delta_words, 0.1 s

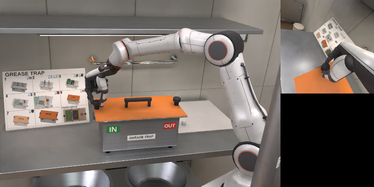R -171 540 1193, 0 100 0, -80 0 60, 18, tips 20 39 177, 23 93 178, 9 63 98, -14 59 88, -31 57 79. Base. Camera 761, 2 38 92, 100 -5 0

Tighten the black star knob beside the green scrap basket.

R up 1 near 1 tipaway 0 open 5t502496500i499505500m500500499r500500499l500500500 B500500500
